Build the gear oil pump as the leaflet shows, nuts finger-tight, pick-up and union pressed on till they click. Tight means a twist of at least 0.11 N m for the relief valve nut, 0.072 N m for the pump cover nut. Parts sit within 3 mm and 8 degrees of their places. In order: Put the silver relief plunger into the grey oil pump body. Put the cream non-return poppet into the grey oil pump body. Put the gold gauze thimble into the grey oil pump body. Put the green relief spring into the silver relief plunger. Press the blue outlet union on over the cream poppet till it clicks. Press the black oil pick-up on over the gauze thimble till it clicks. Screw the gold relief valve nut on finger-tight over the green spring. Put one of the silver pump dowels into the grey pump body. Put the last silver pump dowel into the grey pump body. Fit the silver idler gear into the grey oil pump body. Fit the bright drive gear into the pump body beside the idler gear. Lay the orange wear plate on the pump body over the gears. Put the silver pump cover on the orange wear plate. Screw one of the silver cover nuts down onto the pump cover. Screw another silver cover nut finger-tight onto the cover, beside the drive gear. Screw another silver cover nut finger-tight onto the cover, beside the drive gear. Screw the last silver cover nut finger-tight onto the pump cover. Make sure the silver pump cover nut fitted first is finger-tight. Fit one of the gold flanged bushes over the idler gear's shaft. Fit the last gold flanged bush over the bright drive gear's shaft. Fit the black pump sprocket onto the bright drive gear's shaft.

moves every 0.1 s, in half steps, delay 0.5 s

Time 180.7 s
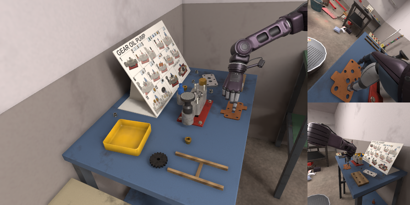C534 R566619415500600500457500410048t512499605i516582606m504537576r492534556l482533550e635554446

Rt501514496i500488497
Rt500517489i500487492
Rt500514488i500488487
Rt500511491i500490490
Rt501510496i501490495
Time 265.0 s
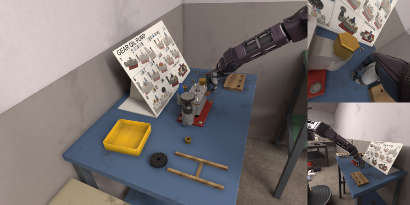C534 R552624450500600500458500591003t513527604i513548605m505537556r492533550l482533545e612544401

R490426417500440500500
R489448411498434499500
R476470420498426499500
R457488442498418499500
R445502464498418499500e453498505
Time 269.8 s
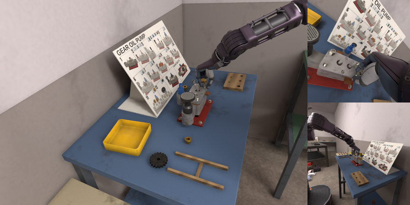C534 R539602423500600500429500571008t512525604i513553606m505537553r491536547l482535543e620532403

R512498460t508503500m500500502r500500502
R539498488t506504500m500500502l500500501e539496502
R539500524t502501500m500500502l500500501e535494502
R521500545t500501500m500500502r500500502l500500501
R491502535t499500500i500494499m500500502
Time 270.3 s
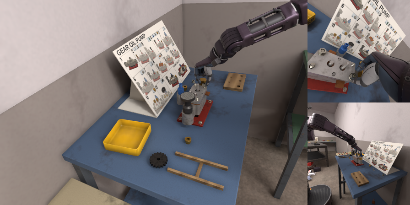C534 R538602428500600500430500571010t505523604i513553605m505536558r492535551l482533548e616533402

R461498505
R461498472i500499500r500499501
R480496453
R512498460t508504500i500501500
R538498487
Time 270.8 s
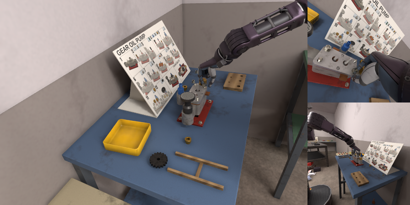C534 R542602427500600500429500571007t513526604i512555605m505536560r492535553l482533549e621532403

R539500524t501501500
R521500545
R491500535i499494499
R461498505e455494499
R459498471i500499500
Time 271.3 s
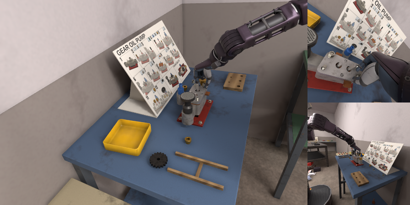C534 R537602423500600500429500571007t512525605i513553605m505536562r492534555l482533550e617533402

R480498453
R512498460t507504500
R539498488t505504499
R539500524t501501500
R521500545
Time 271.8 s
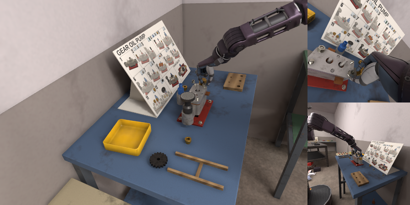C534 R539602429500600499429500571007t511525605i513553605m505536562r492534555l482533550e617533402

R491502535i499494499
R461498505
R461498472i500499500
R482498452
R513498458t507505500i500501500e518496502
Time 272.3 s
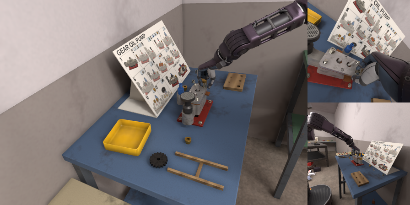C534 R540602424499600500429500570009t513526604i513558606m505536562r492534555l482533550e621532403

R538498487t505505499
R538498523t501501500
R521500545
R492502538t499499500i499494499
R462498506
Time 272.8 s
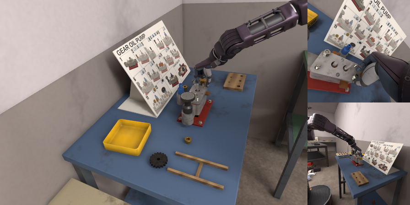C534 R537602425500600500429500571010t509522605i513552605m505536562r492534555l482533550e616533402

R459498471i500499500
R480498451
R512498460t508504500
R539498488
R536500519t501502500
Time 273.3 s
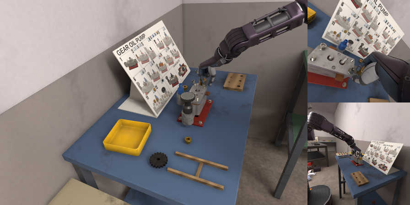C534 R541602429500600499429500571007t513526605i513554606m505536562r492534555l482533550e620532403

R516500534e506494502
R506500530t499500500
Ri500497499
hold
hold
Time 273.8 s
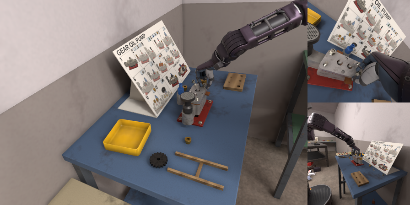C534 R539602423500600500429500571007t513525605i513554606m505536562r492534555l482533550e620533403

hold
Ri500501500
R497500498
R481500499
R465502498
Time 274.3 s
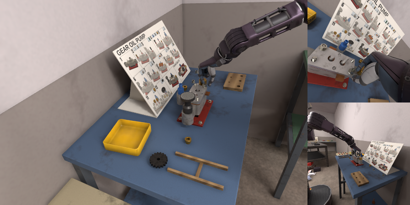C534 R541602428500600500429500571006t513526605i513553605m505536562r492534555l482533550e620532403

R469502477
R484500456
R514500461t508507499
R538500489
R539498524t501501500
R519498544
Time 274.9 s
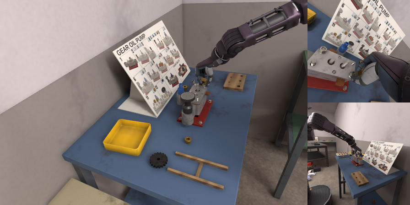C534 R538602428500600500429500571010t509523605i513553605m505536562r492534555l482533550e617532402

R490500534i499494499
R461500505
R461498472i500499500e462496499
R480498453e488494499
R510498459t508504500e521494502
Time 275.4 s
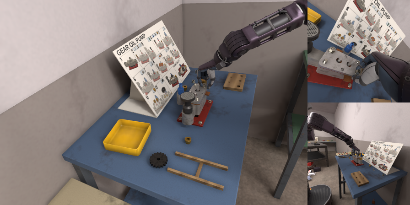C534 R541602424499600500429500570008t514527604i513558606m505536562r492534555l482533550e620533403

R538500487t506505499
R539500524t501501500
R521500545
R491500535
R461498505t499500500
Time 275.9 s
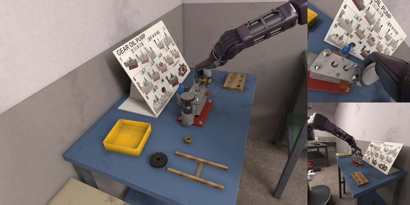C534 R537603425500600500429500571010t509522605i513553605m505536562r492534555l482533550e616532402

R459498471
R480498453
R512498460t508505500
R539500488
R538500523
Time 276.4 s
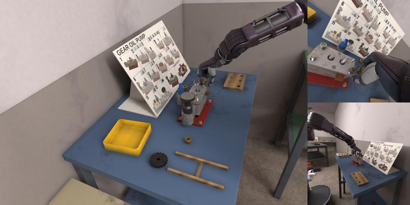C534 R541603429500600499429500571007t513525605i513554605m505536562r492534555l482533550e619532403

R521500545t500500499
R490500534t499500500e476496501
R461498505e456496497
R459498471e465496498
R482498452
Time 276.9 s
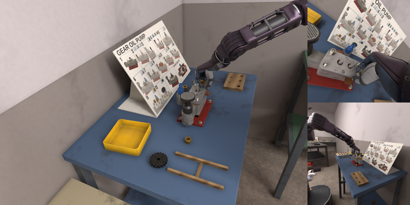C534 R539603423500600500429500571007t513526605i513554606m505536562r492534555l482533550e619533403

R512498460t509504500
R538498489t506504499
R539500524t502501500
R521500545t499500500
R490502534
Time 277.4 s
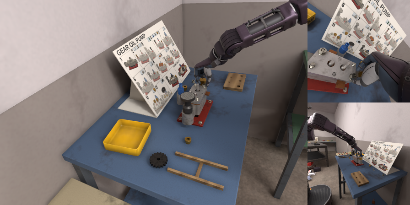C534 R537603428500600500429500571010t505522605i513553605m505536562r492534555l482533550e615532402

R461498505t499500500
R459498471
R482498452
R512498460t508504500e518494502
R538498487t507505499
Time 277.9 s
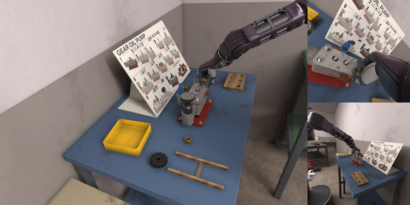C534 R542603427500600500429500571007t513526605i513555606m505536562r492534555l482533550e621532403

R538500523t502501500
R521500545
R490502537501500498500t498499500
R462498506t499500500
R459498471
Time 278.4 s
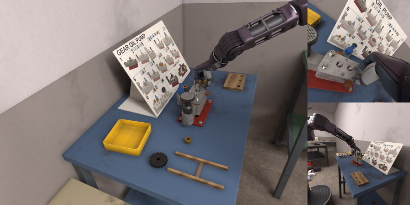C534 R537603423500600500429500571008t511524605i513553605m505536562r492534555l482533550e617532402

R482498452
R512498460t508504500
R538498487t506505499
R534500518t501502500
R516500534
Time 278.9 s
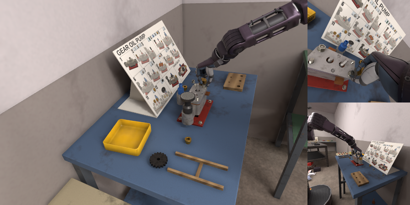C534 R539603429500600500429500570008t511524605i513553605m505536562r492534555l482533550e617532402

R505500529t499499500
Ri500497499
Ri500499500
hold
hold
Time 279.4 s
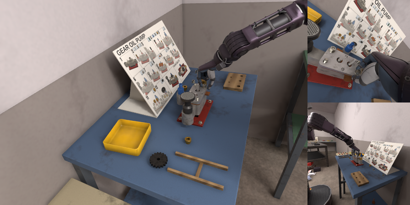C534 R540603424500600500429500570008t514526604i513558606m505536562r492534555l482533550e620533403

hold
R483498501
R465498498500502500500e462494499
R467498478e471494497
R484496456t503504500e493496500
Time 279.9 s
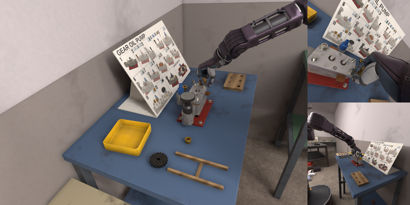C534 R541603428500600500429500570007t513525604i513553605m505536562r492534555l482533550e620533403

R514498461t507507500e523500501
R539500488500500500500e544500503
R539500524t501501500e538500501
R521500545e512500501
R493502539e481498499
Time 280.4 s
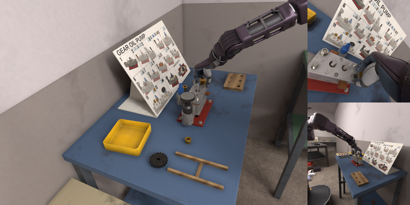C534 R536603425500600500429500571010t510522605i513553605m505536562r492534555l482533550e615532402

R464498507
R459496471
R480496451
R512498460t507505499
R538500487
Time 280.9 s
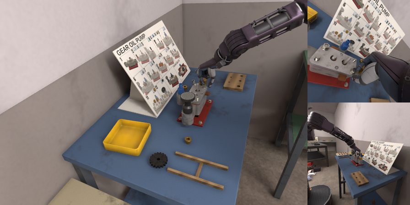C534 R542603428500600500429500571006t513526605i513554606m505536562r492534555l482533550e620532403

R534500518t501501500
R515498536
R508500532t499500500
Rt499500500
hold
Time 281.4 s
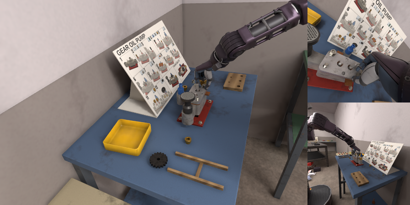C534 R538603423500600500429500571007t513525605i513553605m505536562r492534555l482533550e616532402

hold
hold
hold
R496500495500474500500t500497500i499503500
R491500489500448500500
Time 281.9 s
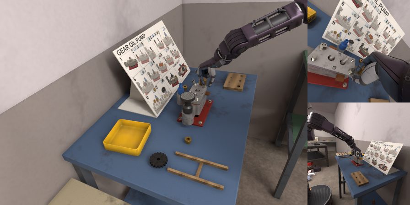C534 R542603428500600500429500571006t513526604i513553605m505536562r492534555l482533550e620532403

R490498486500432500500i500503500
R491498489500432500500
R493498493500434500500
R496498495500438500500
R499498494499458502500
